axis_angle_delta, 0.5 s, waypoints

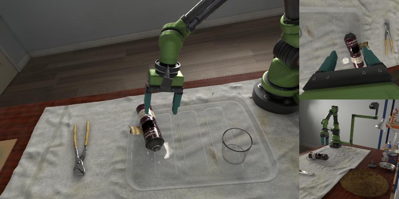R 440 131 168, 27 23 -94, 95 7 29, 78. Camera 397 540 615, 12 -71 -69, -98 1 -18

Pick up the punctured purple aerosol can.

position: 3.0 1.3 -7.8; rotation: -0.14 -0.55 0.82 9.9
